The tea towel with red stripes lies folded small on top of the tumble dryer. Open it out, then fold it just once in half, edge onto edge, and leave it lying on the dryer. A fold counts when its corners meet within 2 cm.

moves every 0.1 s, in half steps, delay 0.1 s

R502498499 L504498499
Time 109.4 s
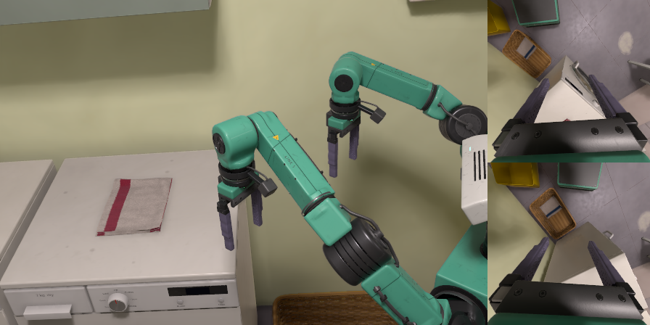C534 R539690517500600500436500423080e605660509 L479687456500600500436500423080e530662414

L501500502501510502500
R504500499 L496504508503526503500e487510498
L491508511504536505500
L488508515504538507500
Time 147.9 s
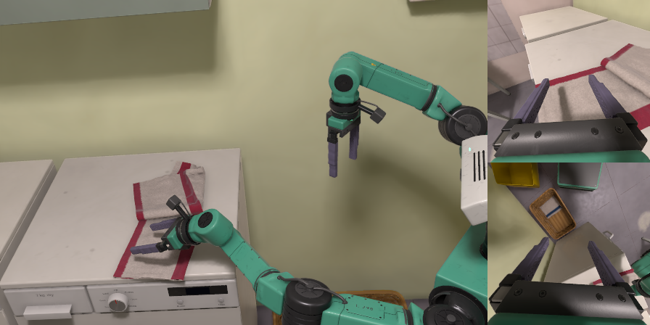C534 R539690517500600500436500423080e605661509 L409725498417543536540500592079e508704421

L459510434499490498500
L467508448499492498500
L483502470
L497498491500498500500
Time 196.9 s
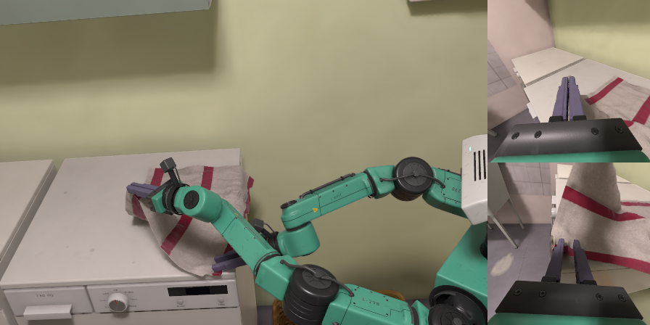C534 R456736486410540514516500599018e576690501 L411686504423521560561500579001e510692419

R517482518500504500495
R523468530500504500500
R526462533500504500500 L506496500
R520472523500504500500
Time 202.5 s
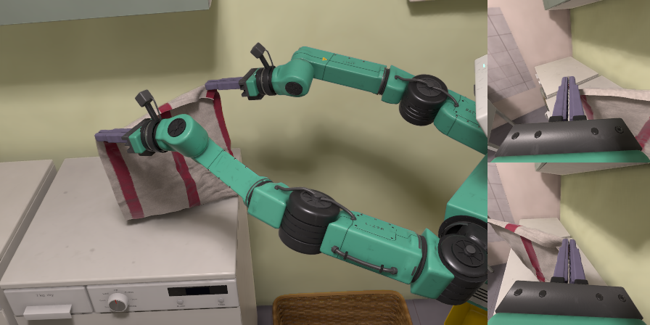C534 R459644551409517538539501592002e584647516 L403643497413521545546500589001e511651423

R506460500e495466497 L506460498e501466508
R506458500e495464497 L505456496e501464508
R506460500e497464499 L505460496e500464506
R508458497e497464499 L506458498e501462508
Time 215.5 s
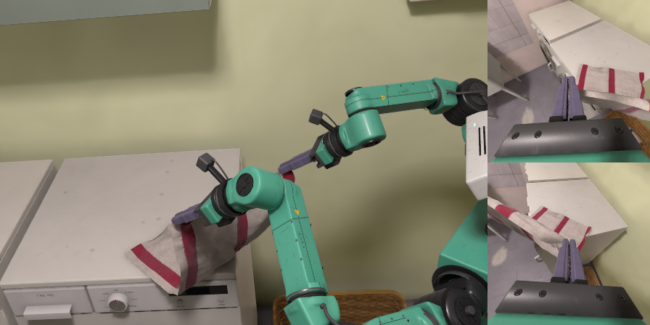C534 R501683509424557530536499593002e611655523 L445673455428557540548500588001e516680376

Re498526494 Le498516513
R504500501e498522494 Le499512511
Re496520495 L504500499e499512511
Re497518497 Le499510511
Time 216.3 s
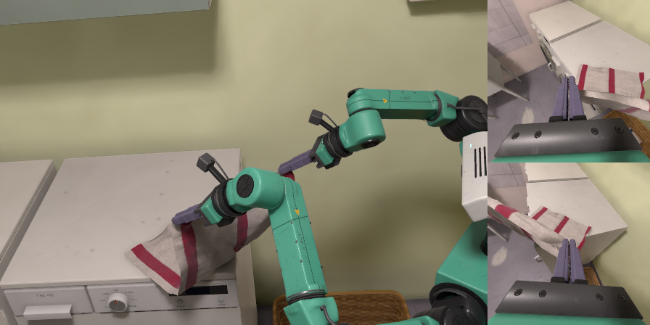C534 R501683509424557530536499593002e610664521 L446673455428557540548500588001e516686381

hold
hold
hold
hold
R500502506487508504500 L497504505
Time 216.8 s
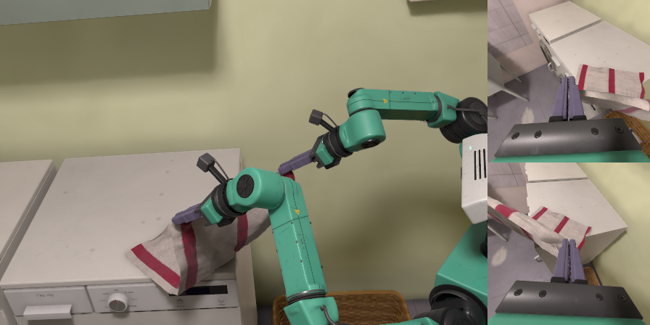C534 R501683509424557530536499593002e610665520 L446673455428557540548500588001e516686381

R496506512474514511500 L493508511499500503500
R493510517471518514500 L488512515
R491510518471518514500 L489512517501500504500
R491510516470518512500 L487512517
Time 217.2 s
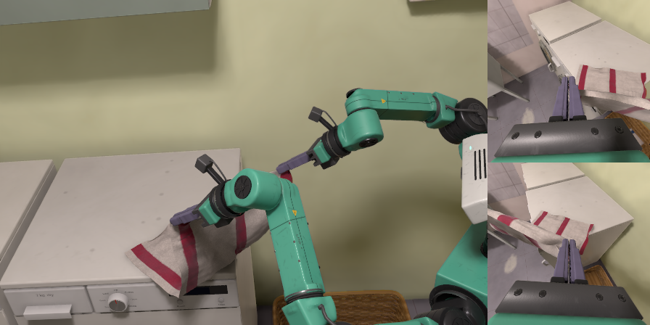C534 R500684511423557528543515589002e610667522 L444674457427557539548500588001e515686382

R491510518470518512500 L486514515501500504500
R490512520470516512500 L485514518501500504500
R488512521469516515500 L486516520
R488514521468518513500 L484516520501500504500
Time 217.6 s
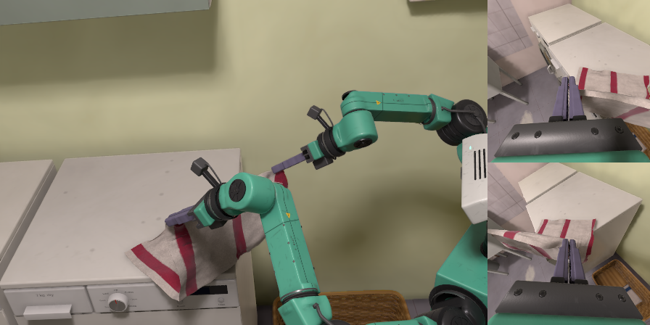C534 R497687514421556526551535579002e610669524 L441677460426555540548500588001e514687384

R488514521470518512500 L482516521
R488514521470516512500 L482518521501500504500
R486514522470516510500 L482518521501500504500
R486516522468516511500 L482520521
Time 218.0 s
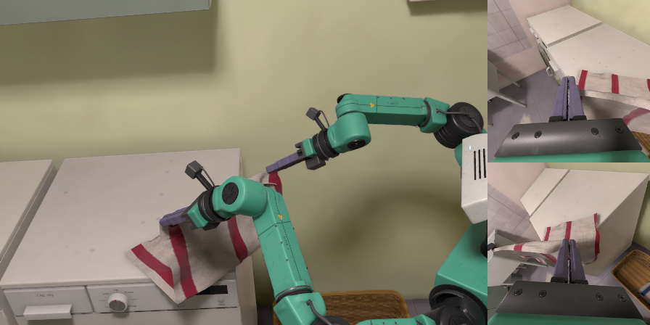C534 R493690519419554523555559559002e609672527 L436682466425553540548500588001e513688386

R486518522468516511500 L480520522503500503500
R487518523470516510500 L481522523
R484518522470516510500 L481522523501500504500
R486520522468516511500 L481522523
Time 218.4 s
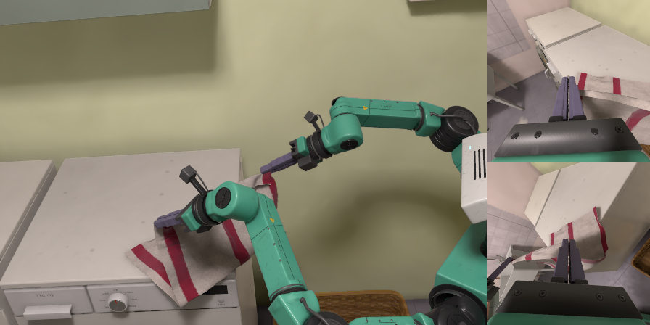C534 R489694523417552520556574537002e608676529 L431687471425551541548500588001e511690389

R486520522468516511500 L481522523501502504500
R486520522468516511500 L480524522
R486522520467514509500 L480526522501500504500
R486522520467514509500 L480524522
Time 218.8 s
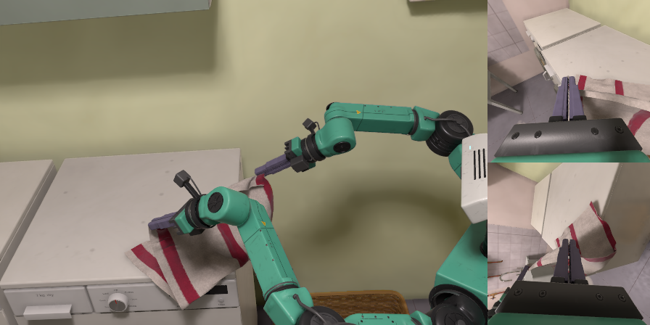C534 R486699528415550517553584511002e606680531 L426692476424550542549500587001e510691393

R486522522469516508500 L480526522501500504500
R486522522469516508500 L482526523
R487522517467514507500 L482526521503500503500
R487522517467514507500 L482526521501500504500
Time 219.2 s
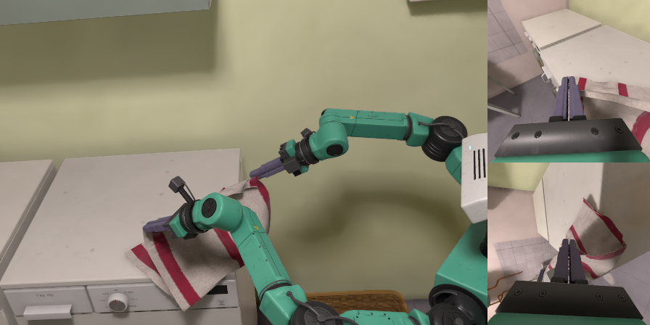C534 R482704532414549515547587485002e604685532 L422698481423548542548500588001e509693397

R487524517467514507500 L483526518501500504500
R489524517467514509500 L484528520501500504500
R489524517467514507500 L483528518
R488524515467514507500 L485526518501500504500
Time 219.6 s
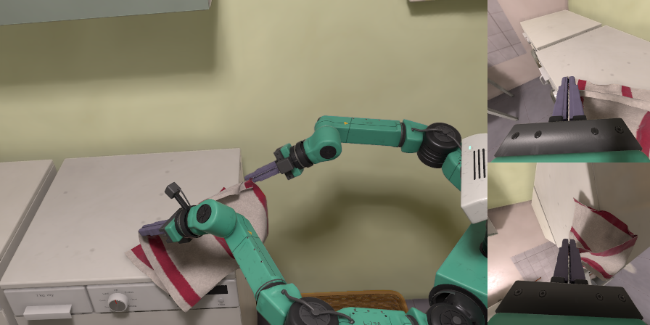C534 R478710536413548511540582459002e602690533 L417705485422546543548500587001e508696402

R490524514467514507500 L485526518
R490522514467514507500 L485526518503500503500
R490522514466514505500 L487526517
R491522511466512505500 L488526515501500504500
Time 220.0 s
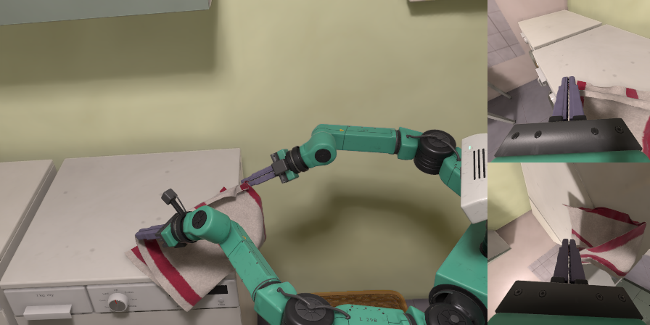C534 R475715539412546508531570436002e600696534 L413711489421544543548500588001e507698406

R491522510466512505500 L488524515
R492522509466514505500 L488524515501500504500
R492520509466514505500 L487522513
R492518509466512505500 L489522512501500504500
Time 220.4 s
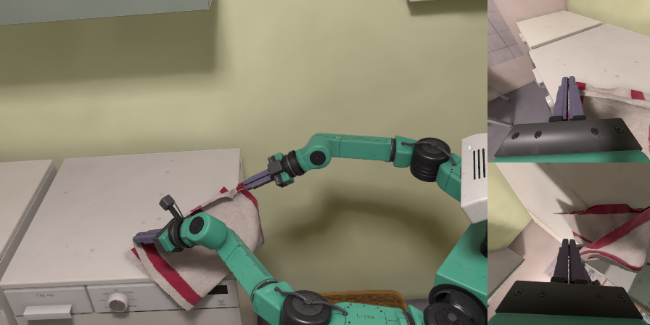C534 R473721542411545505522552418002e598701534 L410717493421542544548500588001e507701411

R492518509465512503500 L491522511
R494516508465512503500 L491522511501500504500
R496516506465512503500 L493518511
R496516506465512503500 L493516511503500503500
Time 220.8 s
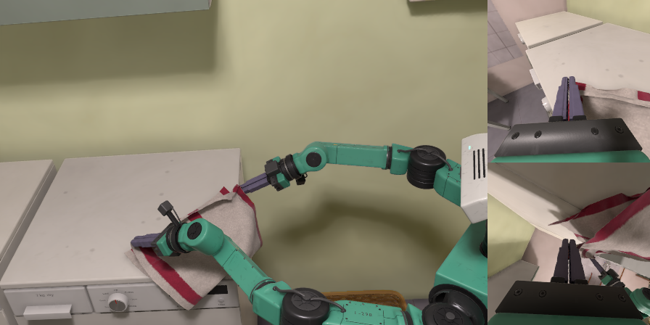C534 R470725543410543501513530405002e596706533 L407722496420540544548501588001e507704415

R496514506465512503500 L494516508
R495512504465512503500 L494516508
R497510503465512501500 L496514506501500502500
R499508503464512500500 L496512508
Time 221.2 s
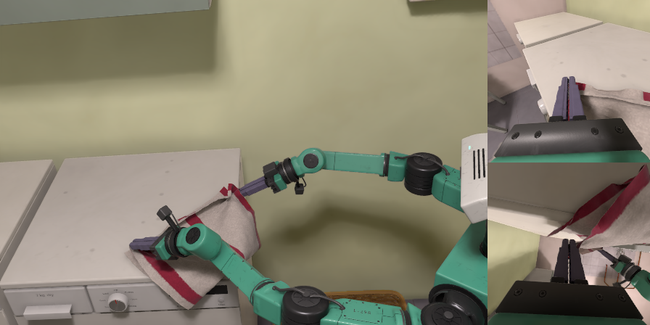C534 R469728545409541498504504400002e594710531 L405726498419539545548500588001e507707419

R498508501464510500500 L497510505501500502500
R498506501464510500500 L499506504
R500506500468510498500 L499506503
R502500499481508500500
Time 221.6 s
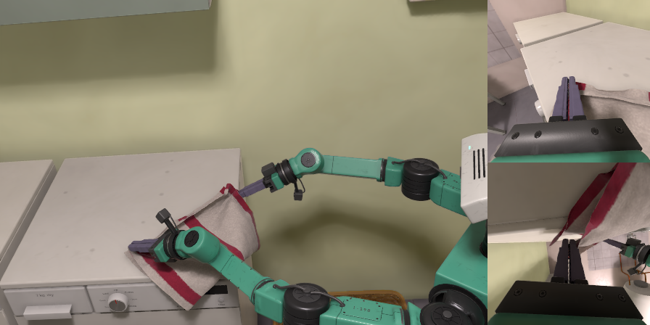C534 R467731546409541494496477403002e592713530 L404729499419538545548500587001e508709423

R504498499494504500500 L504500499
hold
R504496499500500500500
hold
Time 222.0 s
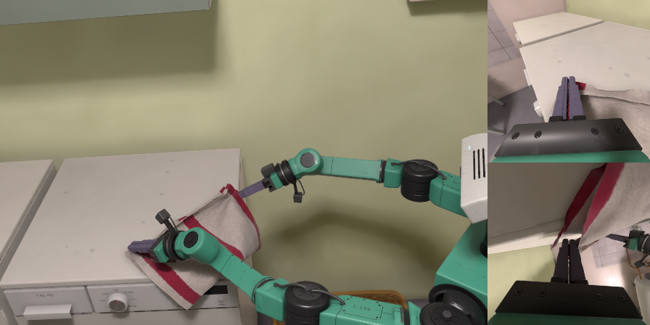C534 R467731545409541494492469405002e592713529 L403729500419538545548500588001e509709424

hold
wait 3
R505498496 L507498496
hold
hold
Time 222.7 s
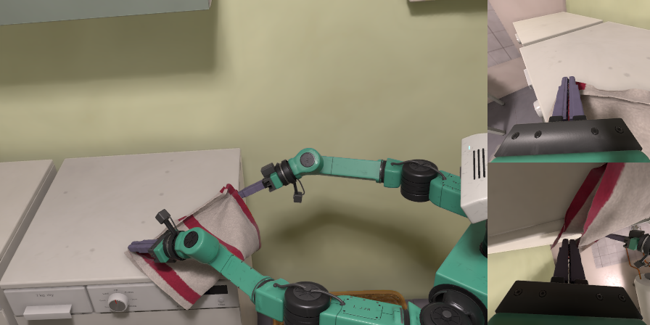C534 R467731545409541494492469405002e592713529 L403729500419538545548500588001e509709424

hold
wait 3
R501502502498500501500 L501504502
R499506504496502499500 L499512504
R498508507494502500500 L498518507
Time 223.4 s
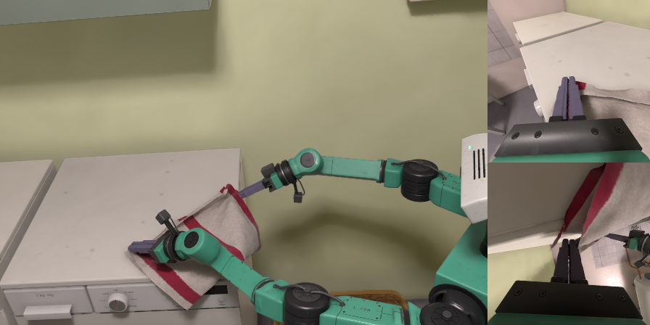C534 R467731545409541494493469405002e591714529 L403730500419538545549500587001e509710424

R498508507 L497518505
R500508506496502501500 L501516502
R500508506496502499500 L504512499499500503500
L505508496
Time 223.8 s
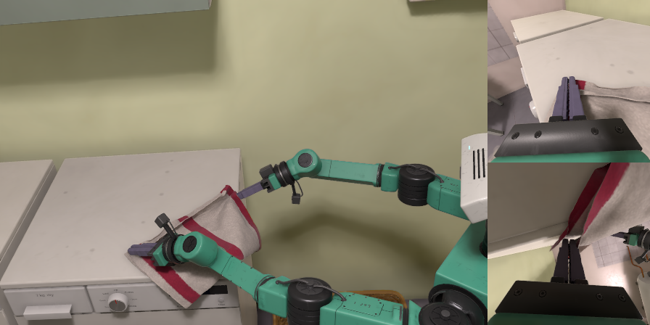C534 R466733547409541493491465407002e589715527 L402734501419538545549500587001e511712430

hold
L506500498
hold
hold
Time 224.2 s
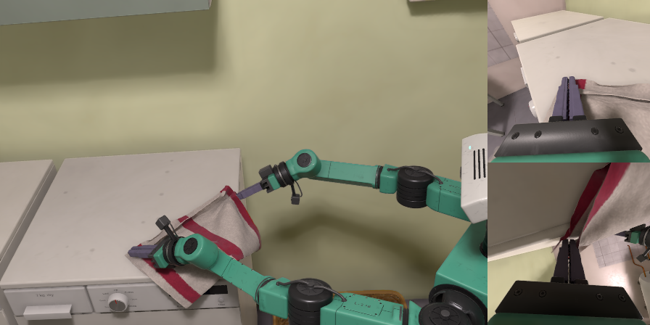C534 R466734548409541493491464407002e588715526 L402735501419537545549501587001e511713430

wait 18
R504498499500500500514
hold
hold
hold
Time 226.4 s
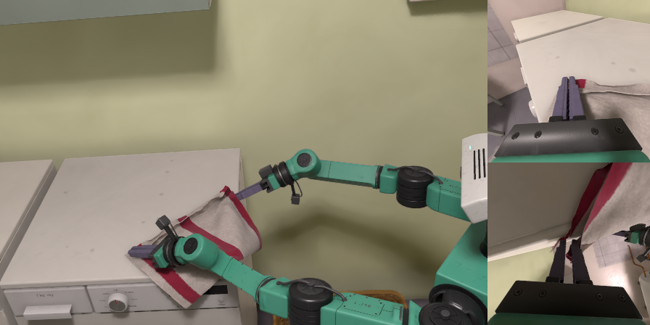C534 R466734548409541493491464407016e588715525 L402735501419537545548501587001e511713430

hold
hold
hold
hold
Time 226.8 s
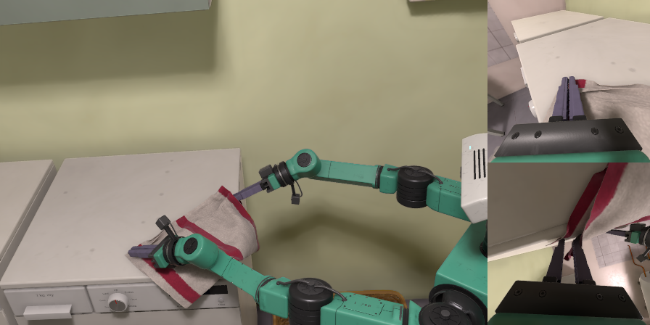C534 R466734548409541493491464407016e588715525 L402735501419537545548501587001e511713430

R506498498
R517498501
R532498506
R544496512
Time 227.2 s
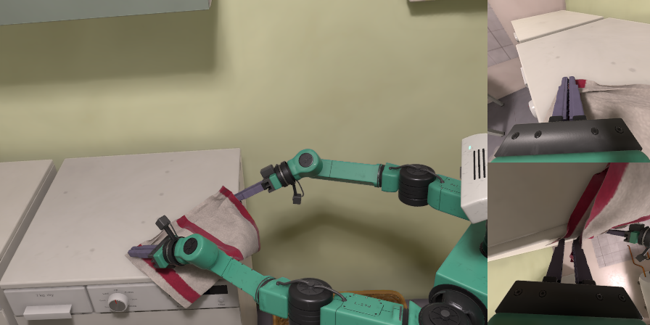C534 R468734548409541493491464407016e590715527 L402735501419537545549501587001e511713430

R549494515
R549490519
R544486525
R541484528
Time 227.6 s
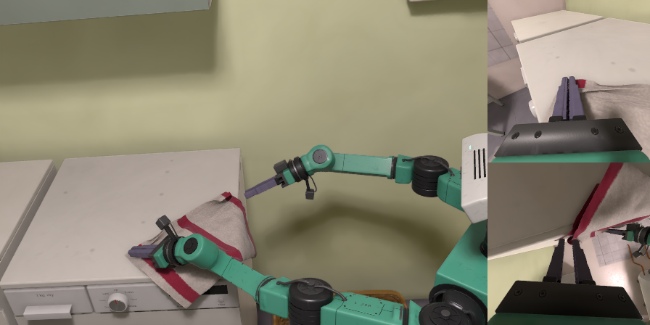C534 R477733552409541493491464407016e600715535 L402735501419537545548501587001e511713430

R536484526
R522488516
hold
hold
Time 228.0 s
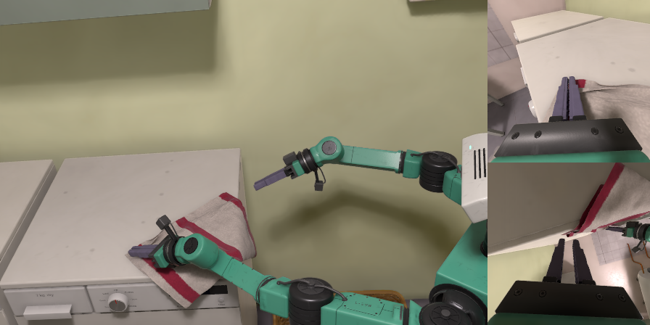C534 R483730557409541493491464407016e606714539 L402735501419537545548501587001e511713430

hold
hold
hold
R501500497
R499500498
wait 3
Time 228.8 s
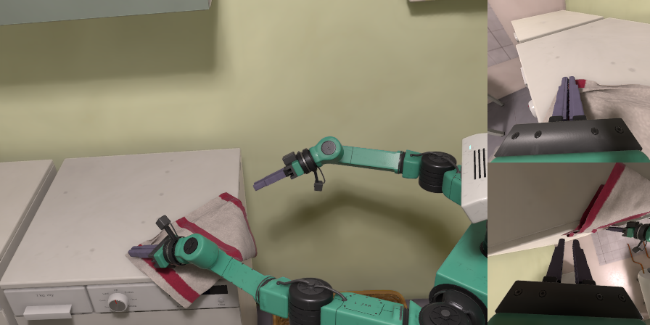C534 R483731557409541493491464407016e606714538 L402735501419537545548501587001e511713430

R502492499516496503500
R502486499533490504500
R503482501545486502500
R503484503551484502500
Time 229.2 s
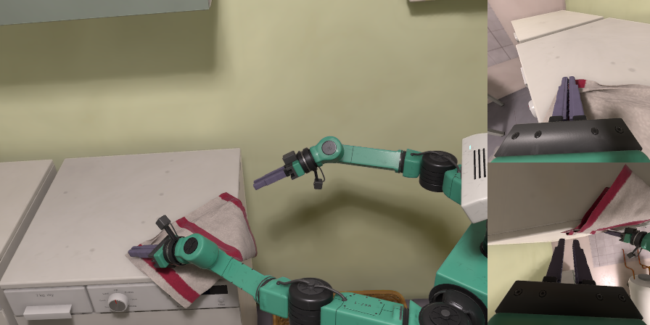C534 R483729557409540495496479402016e606714539 L402735501419537545548501587001e511713430

R501484504557480500500
R501482504561478500500
R501484502568476500500
R498484501571476499500
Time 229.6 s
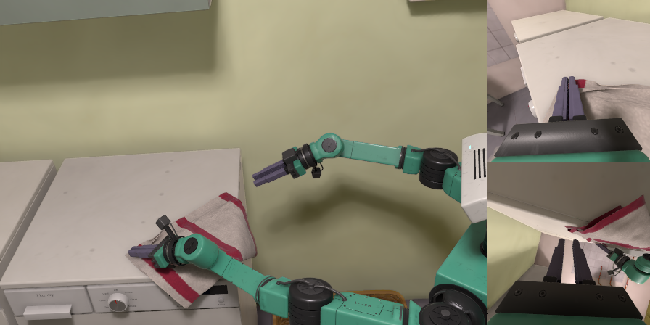C534 R483726558409541499511522403016e606712539 L402735501419537545548501587001e511713430

R492482494575474498500
R488484489578472495500
R484484484580470494500
R480482479582470493500
